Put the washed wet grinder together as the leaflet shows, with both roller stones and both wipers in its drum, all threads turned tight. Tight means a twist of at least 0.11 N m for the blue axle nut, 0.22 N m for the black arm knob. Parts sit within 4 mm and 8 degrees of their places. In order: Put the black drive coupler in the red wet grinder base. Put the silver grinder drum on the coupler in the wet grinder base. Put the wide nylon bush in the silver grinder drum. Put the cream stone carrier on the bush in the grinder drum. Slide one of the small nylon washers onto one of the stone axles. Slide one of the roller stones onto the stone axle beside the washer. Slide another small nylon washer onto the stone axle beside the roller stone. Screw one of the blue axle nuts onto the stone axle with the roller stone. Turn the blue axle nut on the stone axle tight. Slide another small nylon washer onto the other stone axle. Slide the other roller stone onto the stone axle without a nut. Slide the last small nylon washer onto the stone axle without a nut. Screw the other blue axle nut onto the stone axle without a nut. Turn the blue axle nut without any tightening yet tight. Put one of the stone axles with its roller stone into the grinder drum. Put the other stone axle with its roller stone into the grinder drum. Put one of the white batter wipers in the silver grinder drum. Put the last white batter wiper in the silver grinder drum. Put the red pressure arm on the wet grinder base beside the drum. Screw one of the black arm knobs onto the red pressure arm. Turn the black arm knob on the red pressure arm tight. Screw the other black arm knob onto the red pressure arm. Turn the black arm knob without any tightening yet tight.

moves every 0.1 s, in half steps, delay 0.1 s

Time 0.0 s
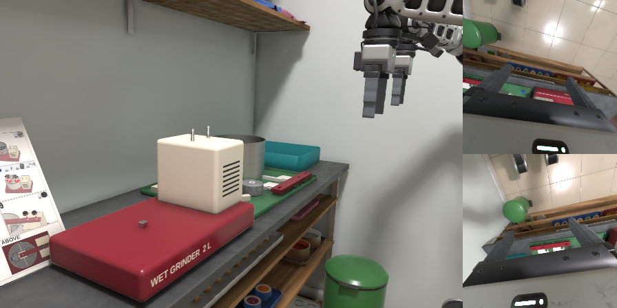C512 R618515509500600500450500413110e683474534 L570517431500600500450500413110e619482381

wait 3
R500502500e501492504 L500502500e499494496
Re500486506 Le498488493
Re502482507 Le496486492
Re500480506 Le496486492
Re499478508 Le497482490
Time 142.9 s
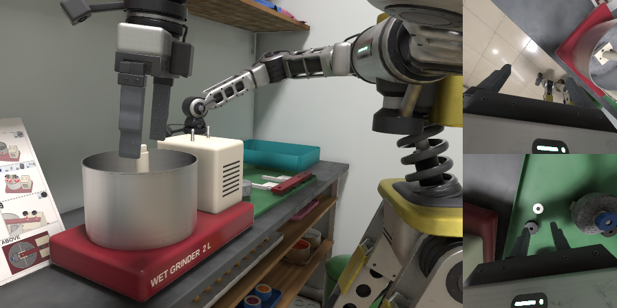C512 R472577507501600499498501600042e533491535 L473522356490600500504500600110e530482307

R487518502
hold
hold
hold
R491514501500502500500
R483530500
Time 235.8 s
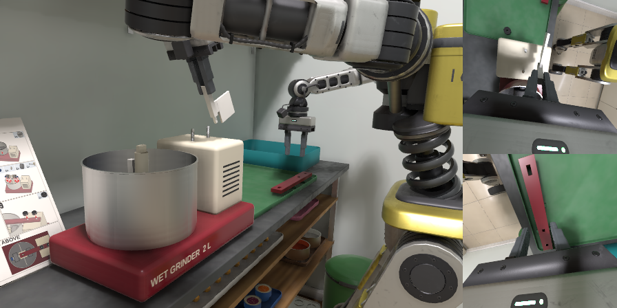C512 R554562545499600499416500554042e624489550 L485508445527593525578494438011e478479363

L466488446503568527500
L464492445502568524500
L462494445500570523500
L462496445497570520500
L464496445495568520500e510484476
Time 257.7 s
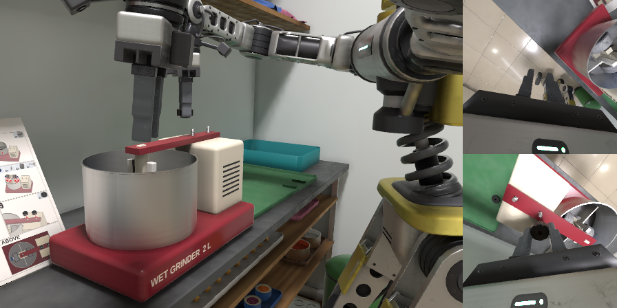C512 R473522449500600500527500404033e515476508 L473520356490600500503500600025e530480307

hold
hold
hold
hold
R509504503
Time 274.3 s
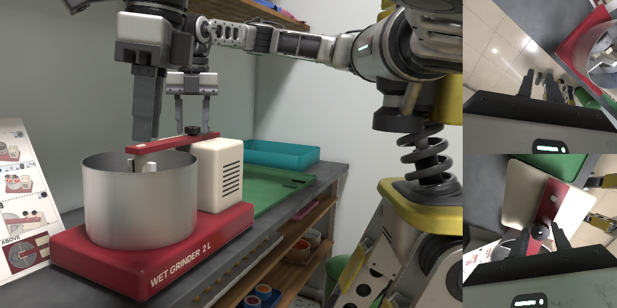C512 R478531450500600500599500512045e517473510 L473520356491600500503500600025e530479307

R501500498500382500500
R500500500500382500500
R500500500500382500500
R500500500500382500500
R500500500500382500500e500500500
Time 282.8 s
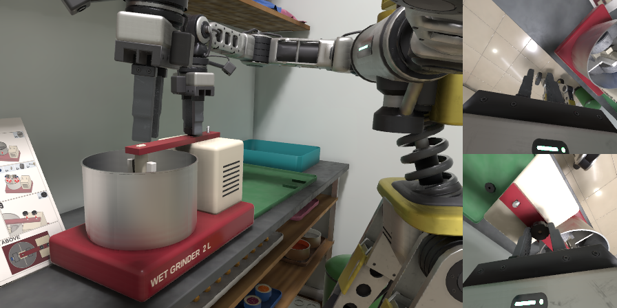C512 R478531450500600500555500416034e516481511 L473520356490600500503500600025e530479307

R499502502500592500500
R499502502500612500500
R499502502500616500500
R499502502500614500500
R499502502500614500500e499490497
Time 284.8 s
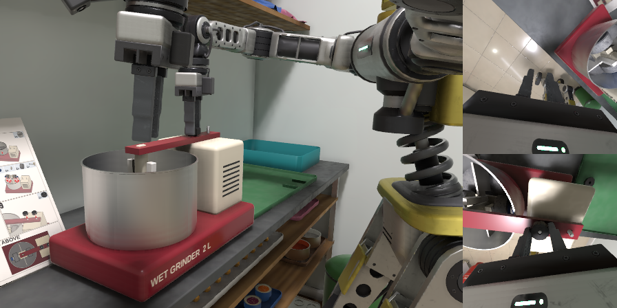C512 R478531450500600500528500596034e516476511 L473520356490600500503500600025e530480307

R499502502500524500500
hold
hold
R499502502500528500500
R499502502500556500500
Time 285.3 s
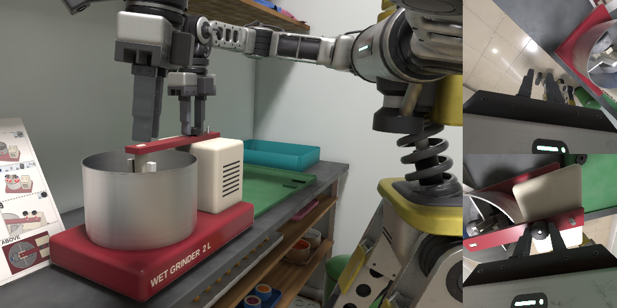C512 R478531450500600500555500583034e516475511 L473520356490600500503500600025e530480307

R499502502500568500500
R499502502500568500500
R499502502500560500500
R499502502500554500500
R499502502500552500500
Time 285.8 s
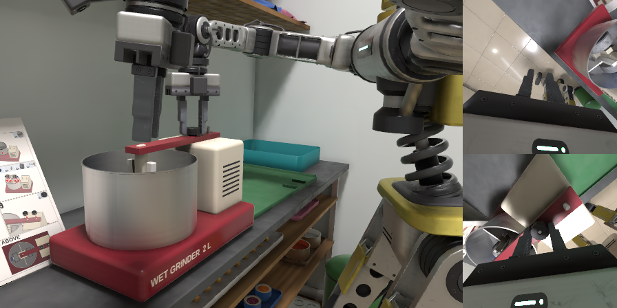C512 R478531450500600500591500541034e516474510 L473520356491600500503500600025e530480307

R499502502500552500500
R499502502500554500500e501490498
R500502500500556500500
R501502498500554500500
R498502499500550500500
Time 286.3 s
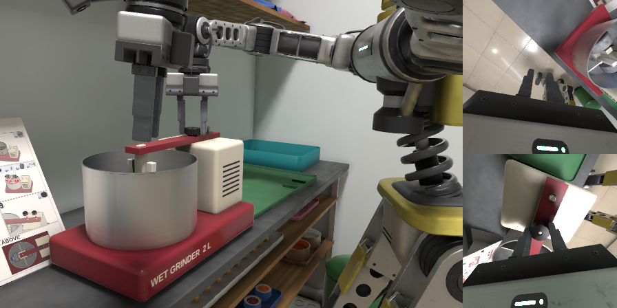C512 R478531450500600500600500496035e517473510 L473520356490600500503500600025e530480307

R498502499500532500500
hold
R498500499
hold
R498500499500502500500
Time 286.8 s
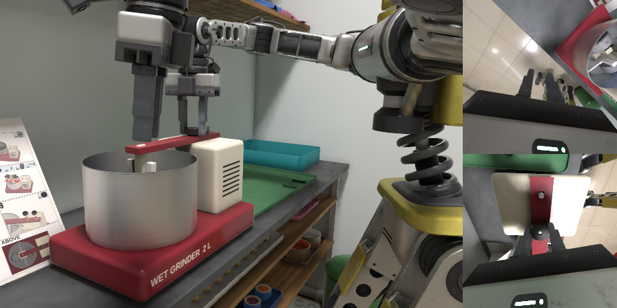C512 R478532450500600500596500472032e517472510 L473520356490600500503500600025e530480307

R498500499500510500500
R498500499500516500500
R498500499500514500500
hold
hold
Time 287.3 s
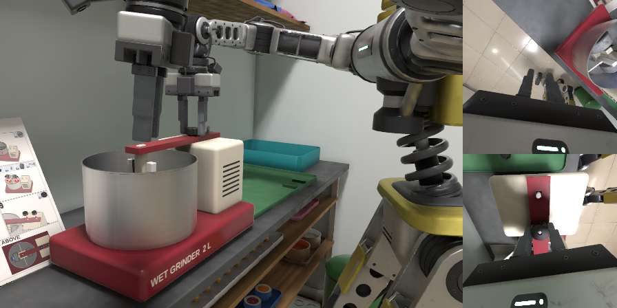C512 R478532450500600501594500467032e516472510 L473520356490600500503500600025e530480307

R500500500500506500510
hold
hold
R500500500
R500498500500500500500
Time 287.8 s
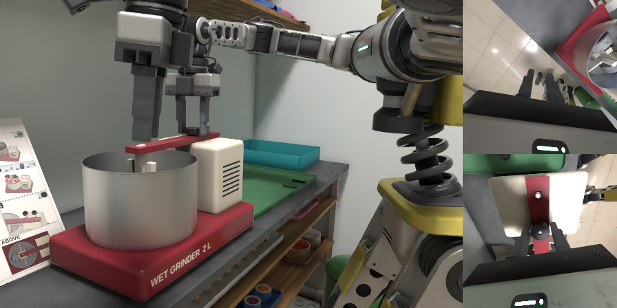C512 R478532450500600500593500464042e516472510 L473520356491600500503500600025e530480307

R501478503500492500500
R504458506500486500500
R519460526500486500500
R535474550500486500500
R552488577500486500500
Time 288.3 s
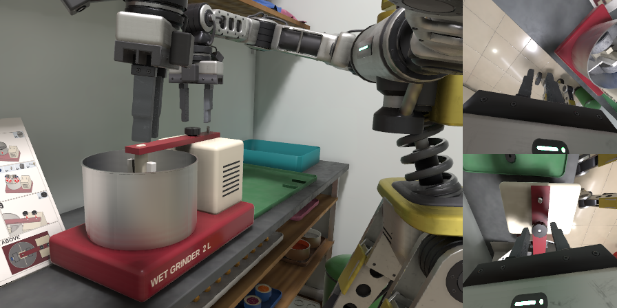C512 R480524454500600501596500473042e518469513 L473520356491600500503500600025e530480307

R555494597500488500511
R537498612500488500500
R508502617501486498500
R473506614501486498500
R447516604501486498500
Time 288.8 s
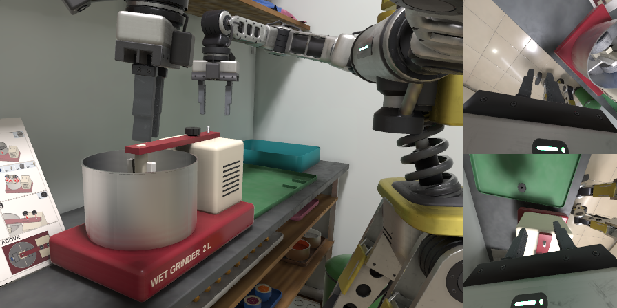C512 R488523482500600500599500485053e534471534 L473520356490600500503500600025e530480307

R445544585500488500500
R458574561500490500500e499526504
R476600534502492501500
R490616511502494501500
R497626501
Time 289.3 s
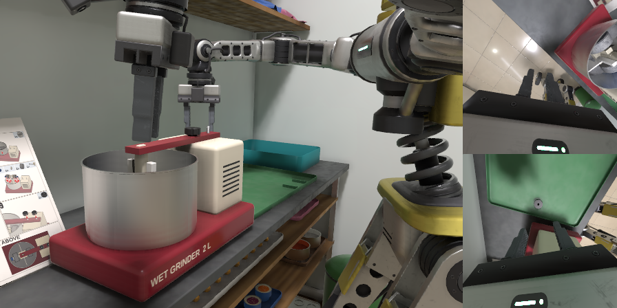C512 R477541499501600500600499495053e537478538 L473520356490600500503500600025e530480307

R500624500499496502500
R500616500499496502500
R500604500500496500500
R501578498
R500552500501498503500
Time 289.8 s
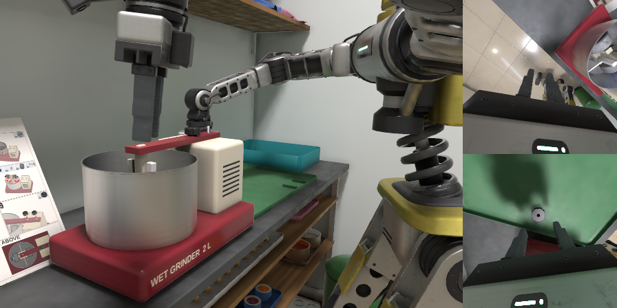C512 R477572499501600500600499499053e534492536 L473520356490600500503500600025e530480307

R500526500
hold
hold
hold
R500510506
R500524513
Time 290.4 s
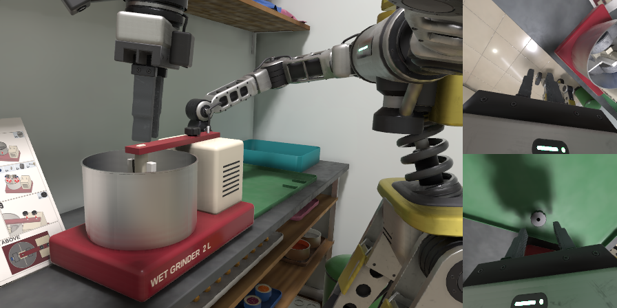C512 R477577499500600500600500499053e534495535 L473520356491600500503500600025e530480307

R499534515
R499536510
R501534504e494510492
R499526502
R500514500
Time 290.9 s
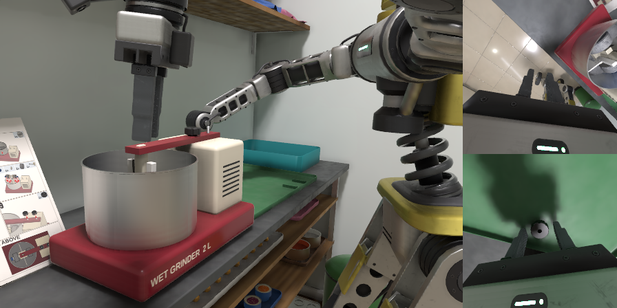C512 R477586502500600500600500499053e533499534 L473519356490600500503500600025e530479307

hold
hold
R500498500498500499460
R500498500498500499460
R500500500500500500460
R501500498500500500490
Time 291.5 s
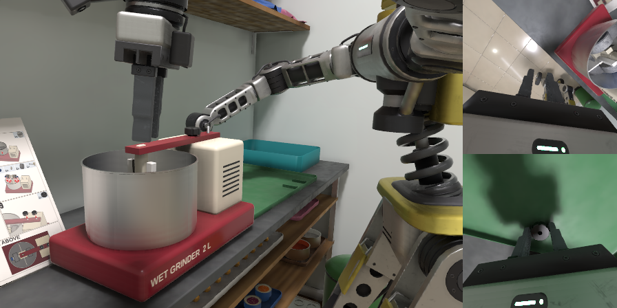C512 R477587502500600500600500499034e533499533 L473520356491600500503500600025e530479307

R501500498500500500490
R500500500500500500490
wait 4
R500478500500498500500
R501456503502492501500
R507452509506476500500
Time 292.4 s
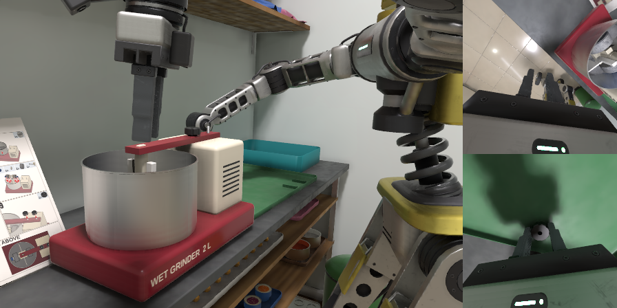C512 R477585501500600500600500500034e533498534 L473520356491600500503500600025e530479307

R514458515511458499500
R518464521513444500500
R519468524515436501500
R518470521515432501500
R518470517513430498500
